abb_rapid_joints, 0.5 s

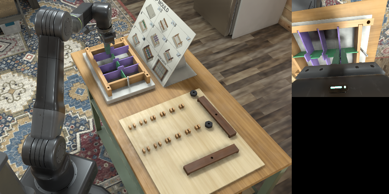R joints -8 49 58 0 73 56, 678 12 98, 0 0 -100, 74 67 0, 3. Torso joints 348. Base. Camera -395 -523 1084, 63 20 -75, 30 -96 -1
MoveAbsJ [-7.9,49.3,57.9,-0.3,73.2,55.6], vmax, fine, tool0;
g_MoveTo 3.3;
Set_torso [347.7];
Set_base [0.0,0.0,0.0];

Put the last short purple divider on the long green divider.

MoveAbsJ [-7.9,50.1,58.6,-0.3,71.7,55.6], vmax, fine, tool0;
g_MoveTo 0.3;
Set_base [-0.1,-0.1,0.0];
